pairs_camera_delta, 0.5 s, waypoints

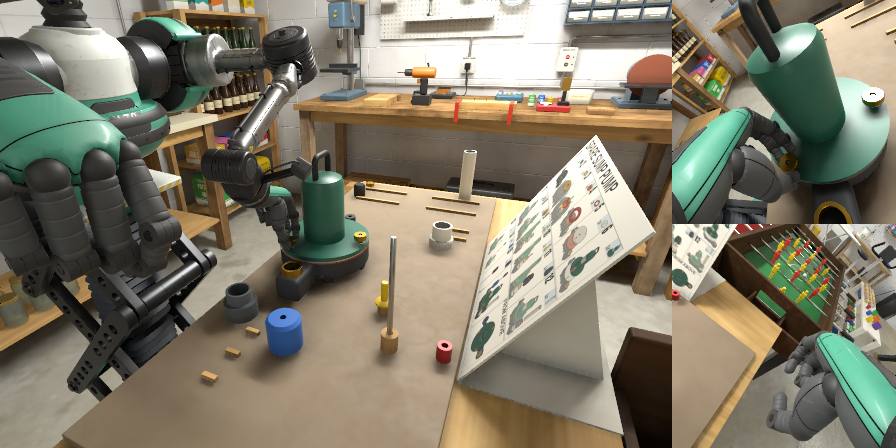R -143 32 241, 3 90 44, 94 13 -32, 14, tips 18 26 107, 17 68 108, 7 43 74, -10 41 66, -22 39 60. L -92 27 741, 19 85 49, -11 51 -85, 20, tips 15 -27 125, 24 -63 126, 5 -61 125, -10 -40 60, -21 -40 54. Base. Camera 1254, -3 -90 -43

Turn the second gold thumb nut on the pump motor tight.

R: grip=+1 thumb thumb_x=+0 thumb_y=+0 thumb_z=+0 index index_x=+0 index_y=+0 index_z=+0 middle middle_x=+0 middle_y=+0 middle_z=-1 ring ring_x=+0 ring_y=+0 ring_z=+0 little little_x=+0 little_y=+0 little_z=+0 | L: position x=+0 y=-1 z=+0 rotation rx=-0.8 ry=-11.1 rz=-5.3 grip=+7 thumb thumb_x=+0 thumb_y=+1 thumb_z=+0 index index_x=+0 index_y=-6 index_z=-1 middle middle_x=+1 middle_y=-6 middle_z=+0 ring ring_x=+0 ring_y=+0 ring_z=+2 little little_x=+1 little_y=+1 little_z=+3 | base forward=+0 left=+0 turn_left=+0.0
